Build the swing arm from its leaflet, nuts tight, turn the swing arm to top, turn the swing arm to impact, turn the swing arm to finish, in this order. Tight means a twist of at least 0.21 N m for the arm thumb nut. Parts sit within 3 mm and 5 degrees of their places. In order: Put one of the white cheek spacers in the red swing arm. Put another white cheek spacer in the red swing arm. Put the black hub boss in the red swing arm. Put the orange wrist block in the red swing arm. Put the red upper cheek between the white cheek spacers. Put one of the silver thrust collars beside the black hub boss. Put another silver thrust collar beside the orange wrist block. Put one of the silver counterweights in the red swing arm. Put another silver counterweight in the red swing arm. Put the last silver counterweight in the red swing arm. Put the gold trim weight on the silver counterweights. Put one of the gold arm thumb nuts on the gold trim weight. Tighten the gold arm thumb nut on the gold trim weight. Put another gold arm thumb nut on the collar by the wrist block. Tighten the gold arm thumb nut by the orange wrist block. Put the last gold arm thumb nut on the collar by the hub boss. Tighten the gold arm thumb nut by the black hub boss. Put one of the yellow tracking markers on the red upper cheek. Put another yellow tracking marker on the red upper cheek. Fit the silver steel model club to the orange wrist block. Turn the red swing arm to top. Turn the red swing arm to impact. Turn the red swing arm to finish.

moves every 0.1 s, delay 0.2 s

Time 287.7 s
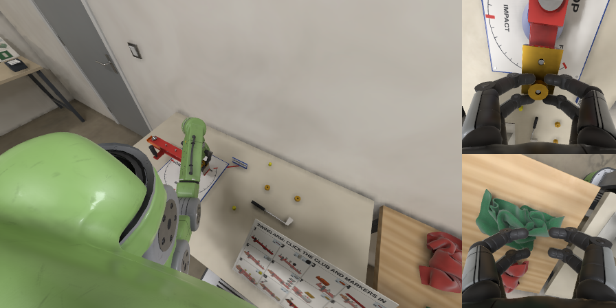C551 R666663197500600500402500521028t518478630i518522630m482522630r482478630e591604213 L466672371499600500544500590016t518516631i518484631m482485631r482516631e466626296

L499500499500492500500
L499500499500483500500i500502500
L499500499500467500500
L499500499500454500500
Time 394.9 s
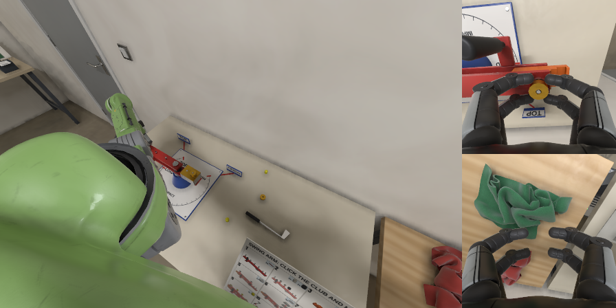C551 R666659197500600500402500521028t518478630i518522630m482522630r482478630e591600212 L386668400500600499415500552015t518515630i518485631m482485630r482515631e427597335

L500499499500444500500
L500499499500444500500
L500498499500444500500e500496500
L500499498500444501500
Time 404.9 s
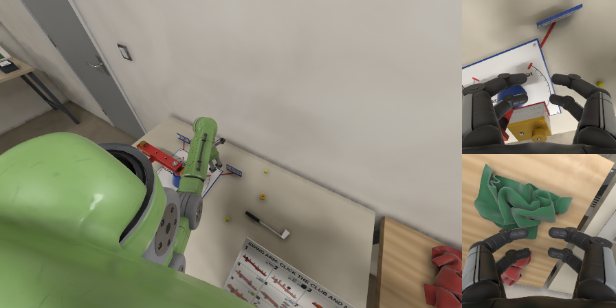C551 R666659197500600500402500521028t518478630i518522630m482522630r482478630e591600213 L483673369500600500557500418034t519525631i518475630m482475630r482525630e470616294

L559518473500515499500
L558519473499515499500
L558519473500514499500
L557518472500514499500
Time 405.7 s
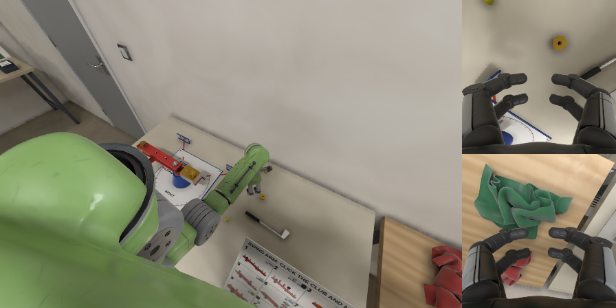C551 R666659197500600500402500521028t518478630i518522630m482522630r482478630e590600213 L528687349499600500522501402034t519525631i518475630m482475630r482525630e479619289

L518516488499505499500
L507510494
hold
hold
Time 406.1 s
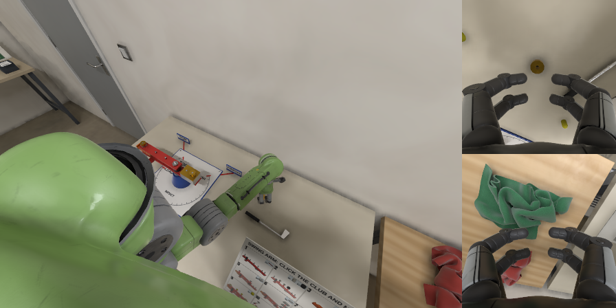C551 R666659197500600500402500521028t518478630i518522630m482522630r482478630e590600213 L539694342499600500511500401034t519525631i518475630m482475630r482525630e484621289

L498500500
Re501496500 L499502500e501496501
L497511501
L496521503501499500500
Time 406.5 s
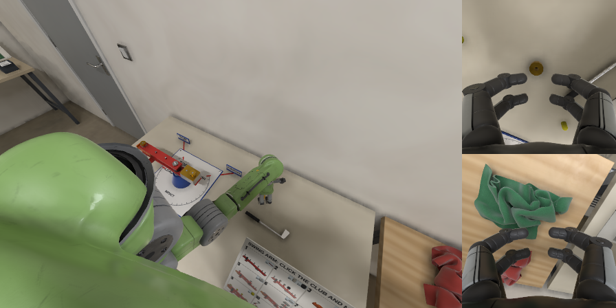C551 R666659197500600500402500521028t518478630i518522630m482522630r482478630e590600213 L539694342500600500511500401034t519525631i518475630m482475630r482525630e484621289

L495527502
L497525502500499499500
L497521500
L499515500
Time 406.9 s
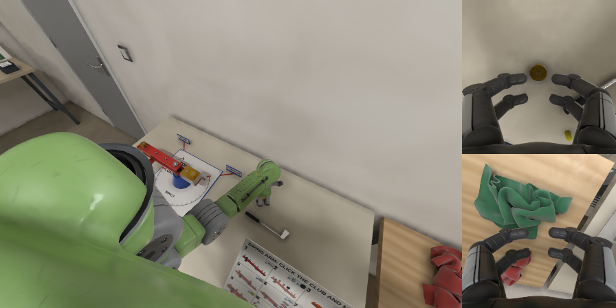C551 R666661197500600500402500521028t518478630i518522630m482522630r482478630e590600213 L538704343500600500512500401034t519525631i518475630m482475630r482525630e485623290

L499507499
L499502499
hold
hold
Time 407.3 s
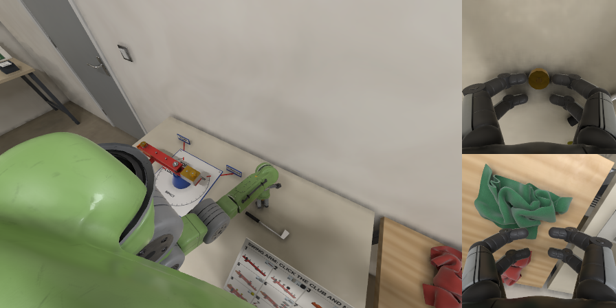C551 R666661197500600500402500521028t518478630i518522630m482522630r482478630e590600213 L538709343500600500513500401034t519525631i518475630m482475630r482525630e485625291

hold
hold
L498500500
L497500501
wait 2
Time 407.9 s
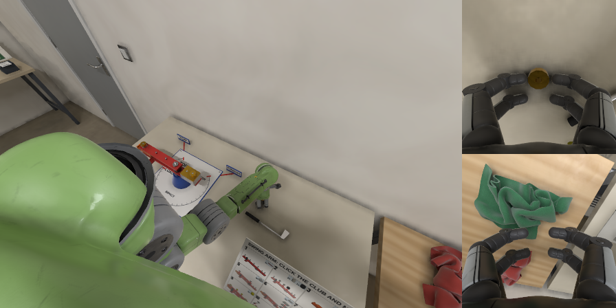C551 R666661197500600500402500521028t518478630i518522630m482522630r482478630e590600213 L538709343500600500513500401034t519525631i518475630m482475630r482525630e485625291

hold
Lt500494500i500505500m500505500r500495500
hold
Li500505500m500505500r500495500
Lt500502500i500499500m500505500r500495500
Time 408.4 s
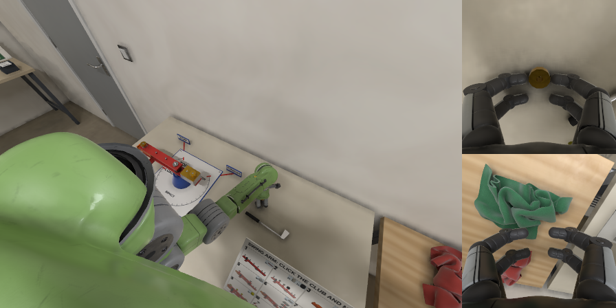C551 R666661197500600500402500521028t518478630i518522630m482522630r482478630e590600213 L538709343500600500513500401029t519522631i518477630m482477630r482523630e485625291

Lm500505500r500495500
Lm500505500r500495500
Lm500505500r500495500
Lm500505500r500495500
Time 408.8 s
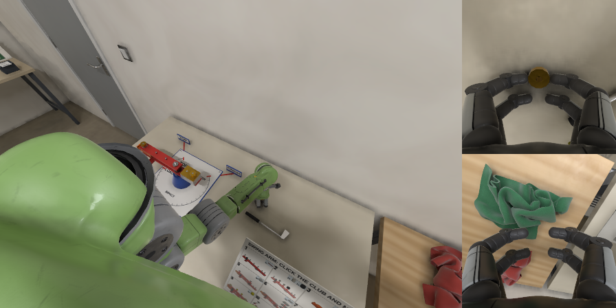C551 R666661197500600500402500521028t518478630i518522630m482522630r482478630e590600213 L538709344500600500513500401030t519523631i518477631m482483630r482517630e485625291

Lm500505500r500495500
Lm500505500r500495500
Lm500505500r500495500
Lm500505500r500495500
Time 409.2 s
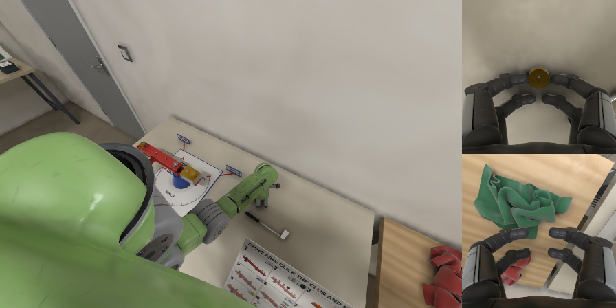C551 R666661197500600500402500521028t518478630i518522630m482522630r482478630e590600213 L538709343500600500513500401030t519523631i518477631m482489630r482511631e485625291

Lm500505500r500495500
Lt500494499i500505499m500503498r500497498
Lt500490497i500511496m500508495r500492495
Lt500492500i500502500m500503500r500497500
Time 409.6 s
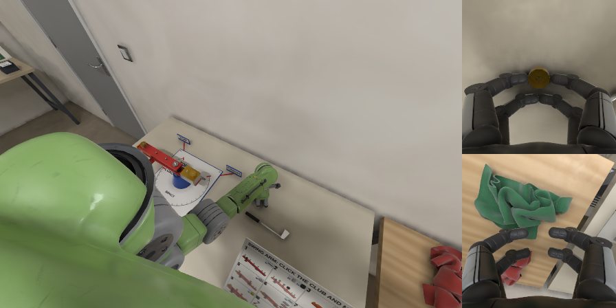C551 R666661197500600500402500521028t518478630i518522630m482522630r482478630e590600213 L538709343500600500513500401029t519522631i518477631m482493631r482507631e485625291

Lt500496498i500504498m500505498r500495498
Lt500493496i500511495m500510494r500490494
Lt500491495i500516492m500515490r500485490
hold
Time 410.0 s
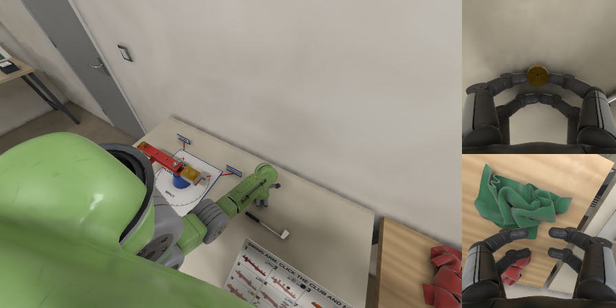C551 R666661197500600500402500521028t518478630i518522630m482522630r482478630e590600213 L538709343500600500513500401023t519517630i518479630m482494631r482506631e485625291

Lt500490495i500515493m500516490r500484490
hold
hold
Re500496500 L498487500e499491499
L494474503
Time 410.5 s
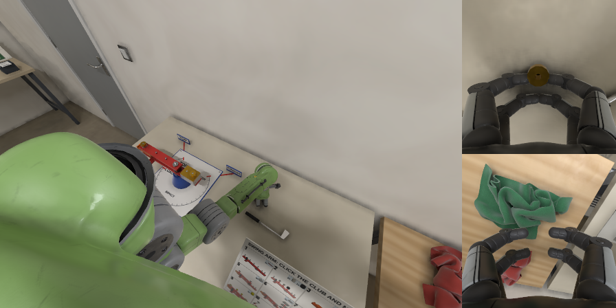C551 R666661197500600500402500521028t518478630i518522630m482522630r482478630e590600213 L538709343500600500513500401020t519517630i518480629m482494631r482506631e485625291

L481468511501501500500
L466471517
L458471522500502500500
L455473523
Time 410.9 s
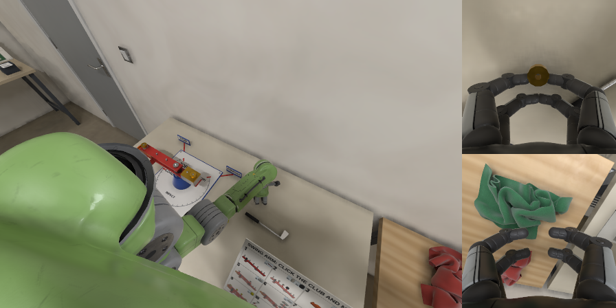C551 R666663197500600500402500521028t518478630i518522630m482522630r482478630e590601213 L533702346500600500512500401020t519517630i518480629m482494631r482506631e481623289

L453474522500502500500
L453474520500502501500
L453474519500503501500
L453475518
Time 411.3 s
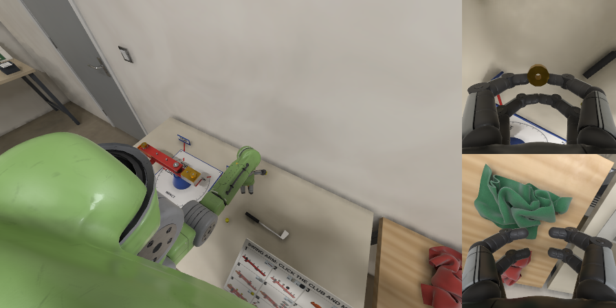C551 R666662197500600500402500521028t518478630i518522630m482522630r482478630e591601213 L515691355501600501509500400020t519517630i518480629m482494631r482506631e475620288

L451475517500502501500
L450475517500502501500
L450476515500502501500
L450477514500502501500
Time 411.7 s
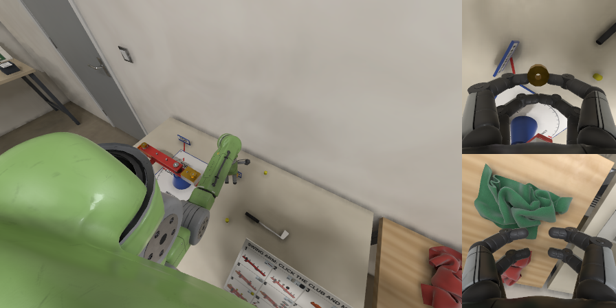C551 R666663197500600500402500521028t518478630i518522630m482522630r482478630e590601213 L498682361501600500506500400020t519517630i518480629m482494631r482506631e472618289

L449478512500503501500
L448479511e490496509
L446481509500502501500e490497510
L446482508500502501500e489496511
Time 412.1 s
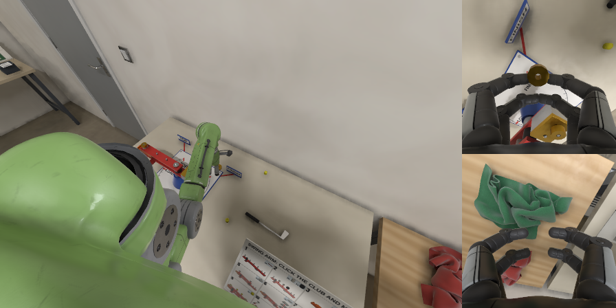C551 R666662197500600500402500521028t518478630i518522630m482522630r482478630e591601213 L478673367501600500503500400020t519517630i518480629m482494631r482506631e468615290

L445485507500502500500e488494512
L445487506500502500500e486495513
Re500499500 L444489504500503501500e485497512
L445491502e485497512
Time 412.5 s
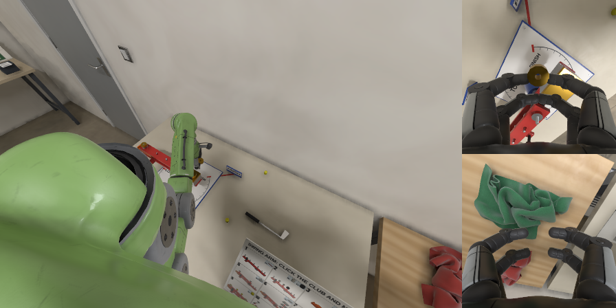C551 R666662197500600500402500521028t518478630i518522630m482522630r482478630e591601213 L454664371501600500500500400020t519517630i518480629m482494631r482506631e462613296

Re500498500 L449492501500502501500e484498511
L457495499
L470501499500501501500
L482507499
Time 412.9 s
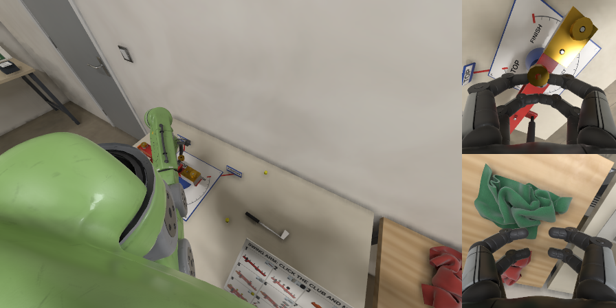C551 R666662197500600500402500521028t518478630i518522630m482522630r482478630e591600213 L435661372501600500497500400020t519517630i518480629m482494631r482506631e457611299

L492506499
hold
Li500514495
hold
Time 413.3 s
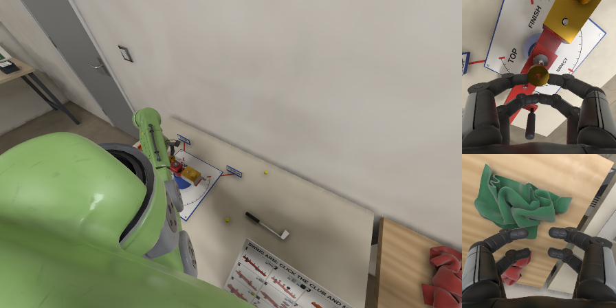C551 R666661197500600500402500521028t518478630i518522630m482522630r482478630e591600213 L426662371500600500496500400020t519517630i518480629m482494631r482506631e454612301

hold
L499500499
hold
L499500498
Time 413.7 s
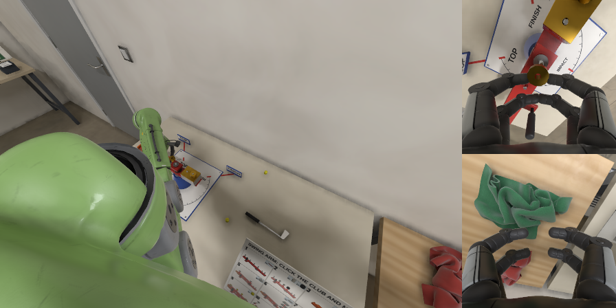C551 R666662197500600500402500521028t518478630i518522630m482522630r482478630e591600213 L426662371500600500496500400020t519516630i518480630m482494631r482506631e454612301

hold
Li500515493
hold
hold
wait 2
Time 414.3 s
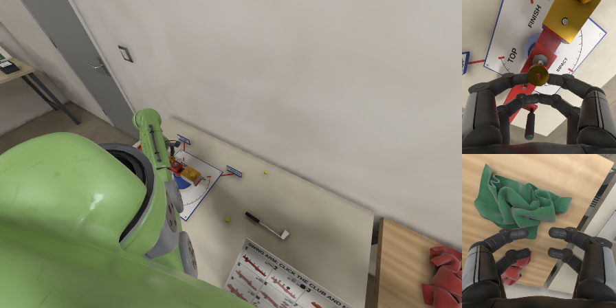C551 R666661197500600500402500521028t518478630i518522630m482522630r482478630e591600213 L426662371500600500496500400020t519516630i518480631m482494631r482506631e454612301

hold
L501500499500501499500
L503500498501500498500
L504500497501500498500
L503501497
L503503497500500499500
L501504498
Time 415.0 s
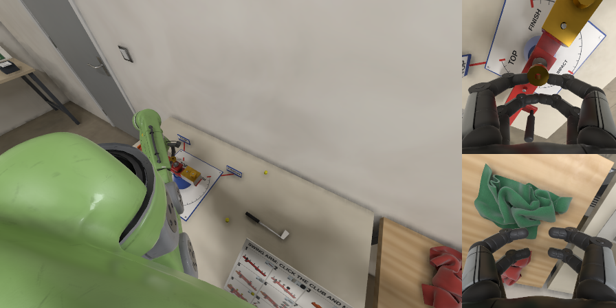C551 R666661197500600500402500521028t518478630i518522630m482522630r482478630e591600213 L428663371502600501496501400020t519516630i518480631m482494631r482506631e455613300

L500505499500500499500
L499505499
L499505499
L499505499
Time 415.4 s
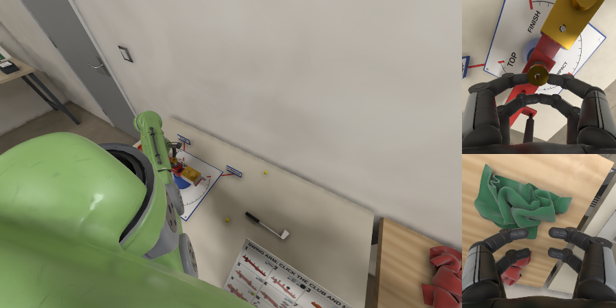C551 R666662197500600500402500521028t518478630i518522630m482522630r482478630e591600213 L428665370503600501496501400020t519516630i518480631m482494631r482506631e455613299

L499505499
L499506499
L499505499
L499505499
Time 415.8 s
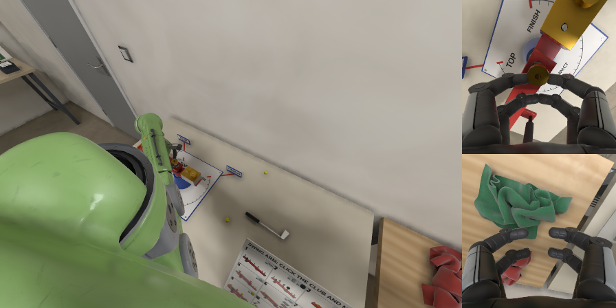C551 R666661197500600500402500521028t518478630i518522630m482522630r482478630e591600213 L428667370503600501496501400020t519516630i518480631m482494631r482506631e455614299

L500504499
hold
hold
Lt500495498i500508497m500508496r500492496
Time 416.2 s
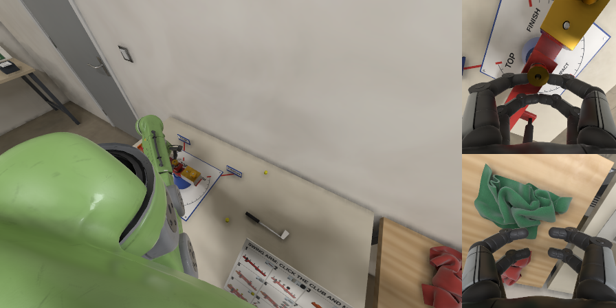C551 R666661197500600500402500521028t518478630i518522630m482522630r482478630e591600213 L428669370503600501496501400020t519516630i518480630m482494631r482506631e455615299

Lt500501500i500501500m500501500r500499500
Li500499500m500499500r500501500
Lt500501500i500499500m500498500r500502500
L499501499t500502500i500499500m500498499r500502499
Lt500503500i500498500m500498500r500502500
Lt500508500i500492500m500488500r500512500
Lt500508501i500489500m500484500r500516500
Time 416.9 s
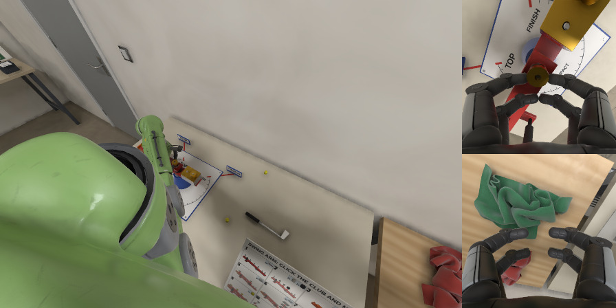C551 R666661197500600500402500521028t518478630i518522630m482522630r482478630e591600213 L428669370503600501496501400026t519519630i518477631m482492631r482508631e455615299

Lt500503500i500493499r500514499
Li500499500
Li500503500
Li500505500
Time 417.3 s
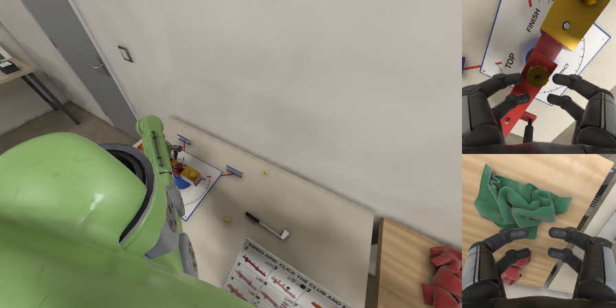C551 R666661197500600500402500521028t518478630i518522630m482522630r482478630e591600213 L428669370503600501496501400041t519526631i518469631m482477631r482523631e455615299

Li500505500
Li500504500
L501500500
L503499500
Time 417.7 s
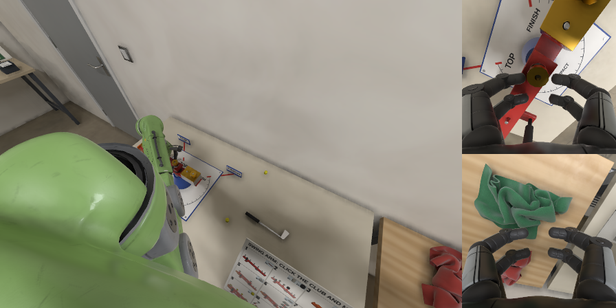C551 R666661197500600500402500521028t518478630i518522630m482522630r482478630e591600213 L428669370503600501496501400035t519525630i518474631m482476631r482524630e455615299

L506499499500500501500i500501500
L509499499
L511500500500500502500
L510499500
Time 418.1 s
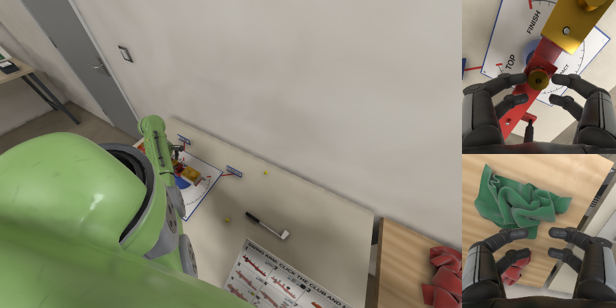C551 R666661197500600500402500521028t518478630i518522630m482522630r482478630e591600213 L431669370502600501496501400034t519525630i518475631m482476631r482525630e456615298

L507499499499500501500
hold
L500500500
hold
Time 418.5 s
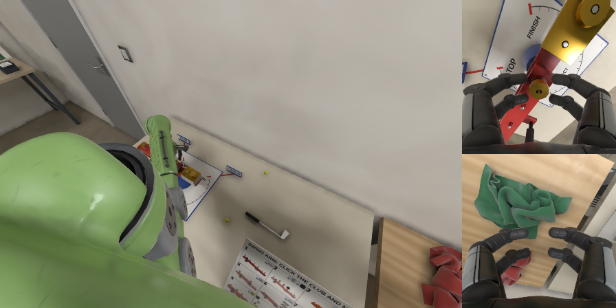C551 R666662197500600500402500521028t518478630i518522630m482522630r482478630e591600213 L434669370500600500496500400033t519525630i518476631m482476631r482525630e457615298

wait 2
Lt500497500i500503500m500503499r500497500
Lt500495500i500505500m500506499r500495500
Li500505500
Lt500497500i500505500m500505500r500495500
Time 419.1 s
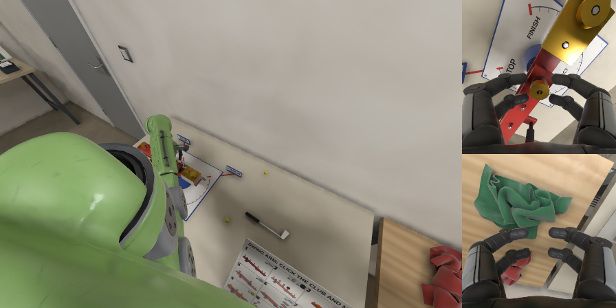C551 R666661197500600500402500521028t518478630i518522630m482522630r482478630e591600213 L434669371500600500496500400032t519524630i518476631m482476631r482524630e457615298

L499500499t500498500i500505500m500505500r500495500
Lt500498500i500505500m500505500r500495500
Lt500497500i500505500m500505500r500495500
Lt500496500i500505500m500505500r500495500
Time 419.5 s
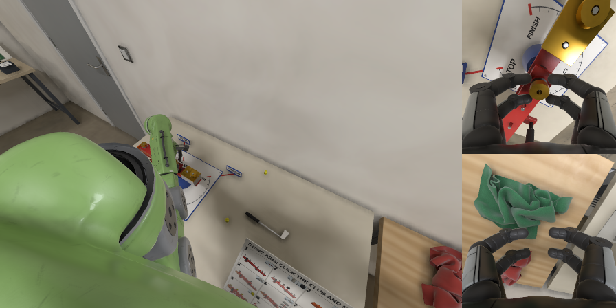C551 R666661197500600500402500521028t518478630i518522630m482522630r482478630e591600213 L434669371500600500496500400020t519519631i518483631m482484630r482517630e457615298

Lt500496500i500505500m500504500r500495500
Lt500496500
Lt500496500
Lt500496500
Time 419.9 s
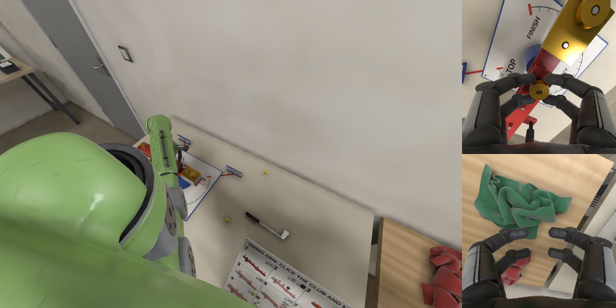C551 R666662197500600500402500521028t518478630i518522630m482522630r482478630e591600213 L434669371500600500496500400011t519515631i518488631m482489630r482512631e457615298

Lt500498499i500504498m500504498r500496498
Lt500496497i500509495m500509496r500491495
Lt500496497i500509495m500509495r500490495
Li500506497m500506497r500493497
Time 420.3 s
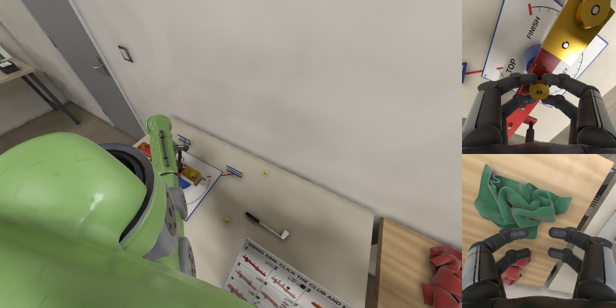C551 R666661197500600500402500521028t518478630i518522630m482522630r482478630e591600213 L434669371500600500496500400005t519511631i518490631m482490630r482510630e457615298

Lt500498499i500503498m500503498r500496498
Lt499500500i500501499m500501499r500498499
Lt500500501i500501500m500500501r500499500
Li500501500
Li500501500r500499500
Li500500499m500499500r500500499
Lt500501500i500499500r500501500
L499500499500501500500t500500499i500504499m500503499r500497499
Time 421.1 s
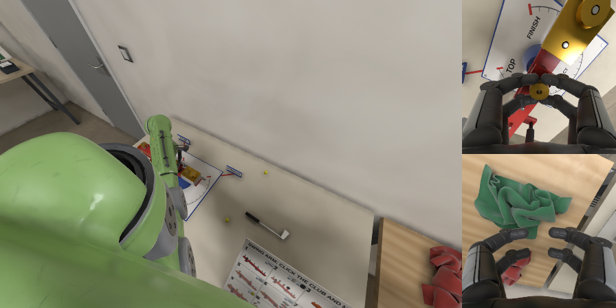C551 R666661197500600500402500521028t518478630i518522630m482522630r482478630e591600213 L434669371500600500496500400001t519509630i518492630m482492630r482508630e457615298

L499500499500508500500t500498499i500507498m500506498r500494498
L499499499500517500500t500495498i500510496m500509496r500490496
L500500499500534500500t500495498i500510495m500509495r500490495
L499500499500548500500t500495497i500510494m500509495r500490495
L499500499500556499500t500495497i500511494m500510495r500489494
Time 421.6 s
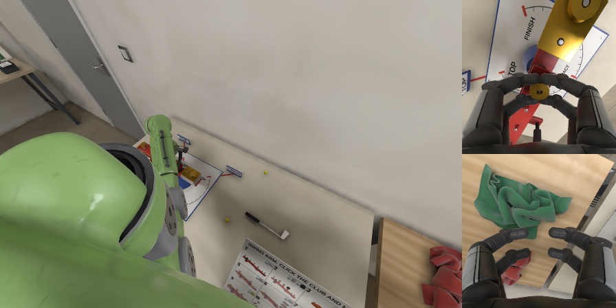C551 R666661197500600500402500521028t518478630i518522630m482522630r482478630e591600212 L434669370500600500471500404000t519508629i518494630m482495629r482506630e457616298

L499499499500557499500t500494497i500512493m500511494r500488493
L499500499500557500500t499493496i500513492m500512493r500487492
L499500499500557500500i500514492m500513492r500486492
L499500499500558500500t500493496
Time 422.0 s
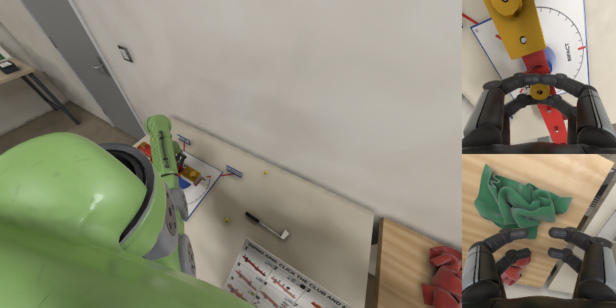C551 R666662197500600500402500521028t518478630i518522630m482522630r482478630e591600213 L434669370501600500416500445000t519507629i518495630m482496629r482506630e457618298

L498500500500558500500
L498500500500557500500i500513491r500485491
L499500500500557500500
L499500500500557500500
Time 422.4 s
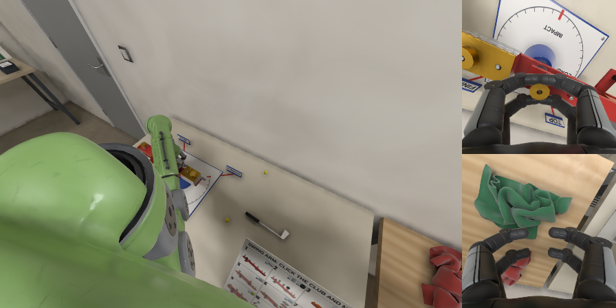C551 R666662197500600500402500521028t518478630i518522630m482522630r482478630e591600213 L434669371500600500406500533000t519506629i518496630m482496630r482506630e457622299

L499500500500557499500
L498500500500557499500
L499500500500558500500
L499500500500558501500
